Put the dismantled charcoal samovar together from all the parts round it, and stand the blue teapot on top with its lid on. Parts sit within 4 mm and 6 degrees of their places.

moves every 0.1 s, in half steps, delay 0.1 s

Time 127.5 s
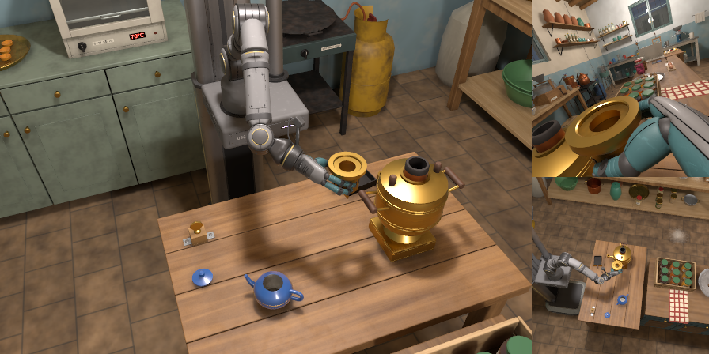C543 R542698461588542522524500403058t513505605i518575606m503576605e487640543

R593428508500490500500
R610432513500488500500
R620446515500486500500
R625472520498486499500
R622496522499488498500
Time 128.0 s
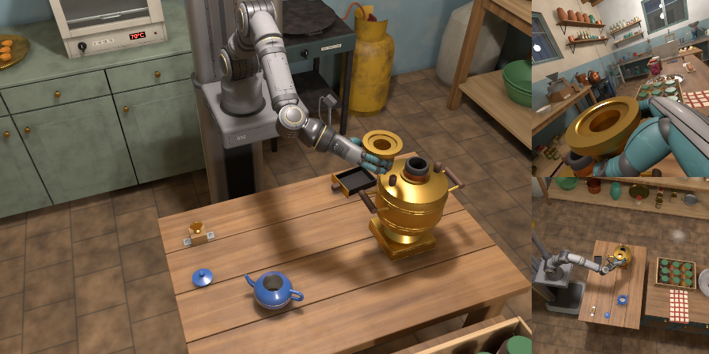C543 R565685464585543530533500406058t513505605i518575606m503576605e493641544

R604518521501490498500
R576526516501492498500
R541520511
R515508504
hold
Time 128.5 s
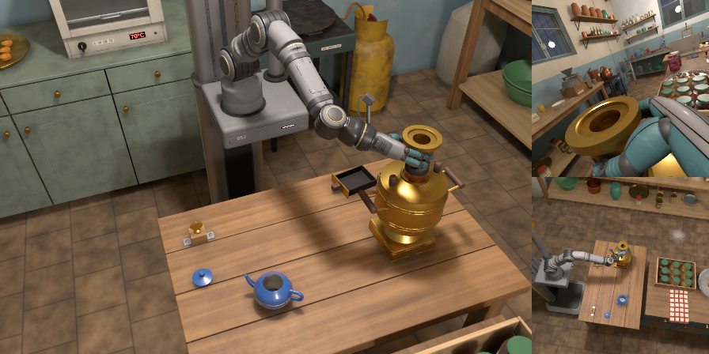C543 R583688468583542536540499408058t513505605i518575606m503576605e499646541

R498498499500500500500
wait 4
R496498501
hold
R496498501
hold
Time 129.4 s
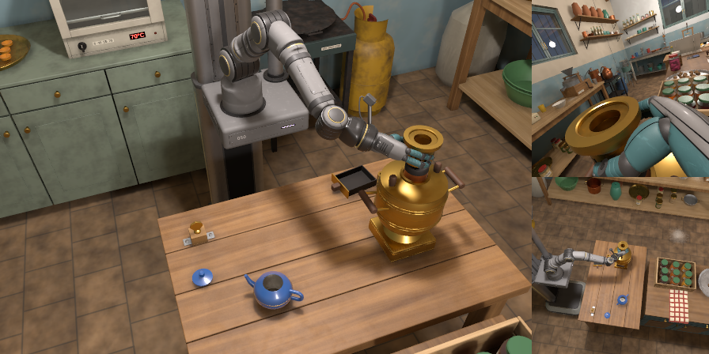C543 R583688468583542536540499408058t513505605i518575606m503576605e499646542

hold
R499502498501500498500
R499508496501500496500
R499516496
R500520500
R499524502
R498524499
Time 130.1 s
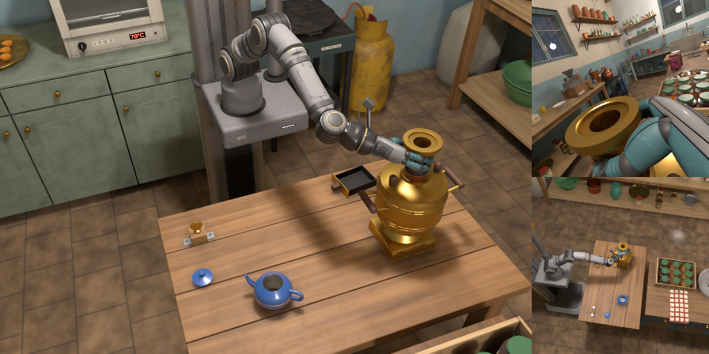C543 R583691468584541536540499408058t513505605i518575606m503576605e499648540

R496528499
R498532499
R498532499
R498526499
R498514499
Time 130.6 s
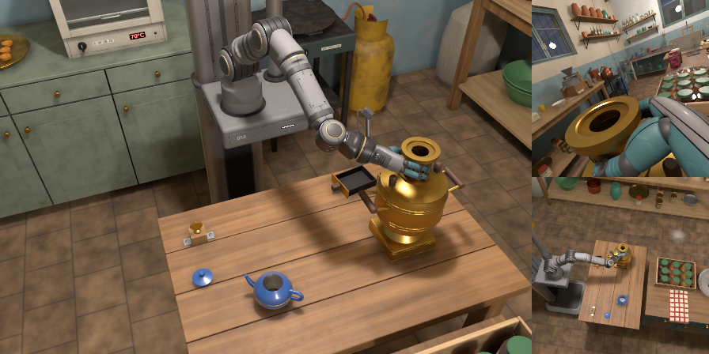C543 R583698468584541536540499408058t513505605i518576606m503576605e500650538

R498506499
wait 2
Rt500519498i500489500m500492499
Rt500507500i500496500m500497500
Rt500499500i500501500m500501500
Rt500499500i500501500m500501500
Rt500499500i500502500m500502500
